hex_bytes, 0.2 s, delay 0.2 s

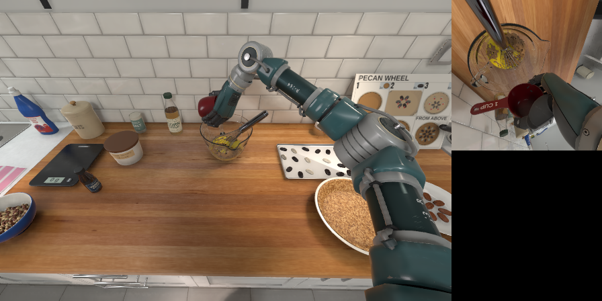R -49 312 529, -69 44 58, -2 78 -62, 74, tips 15 3 124, 21 92 125, 4 91 126, -13 87 122, -27 87 109. Base. Head 0 44. Camera 521, 0 70 72, 100 0 0

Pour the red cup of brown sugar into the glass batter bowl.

6F086E8406B681E4FE62C800800800800800800800800800800800800800800800800800800800800
